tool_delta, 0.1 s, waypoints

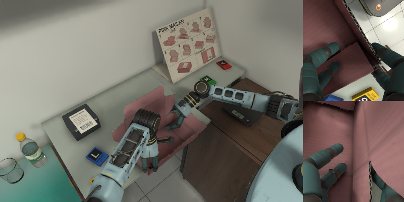R 54 754 583, -74 51 -45, -63 -27 73, 31, tips 19 -23 131, 19 24 131, -19 23 131, -19 -19 131. L -15 738 392, 1 100 -9, 12 -9 -99, 46, tips 18 33 131, 19 -30 131, -19 -32 131, -19 31 131. Base. Camera 1639, -1 72 69, 100 1 0

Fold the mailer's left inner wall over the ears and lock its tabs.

R490497510501499498497t500500500i500499499m500499500r500474503 L498495500503500489498t500498500i500499500m500506499r500500500 B500500499
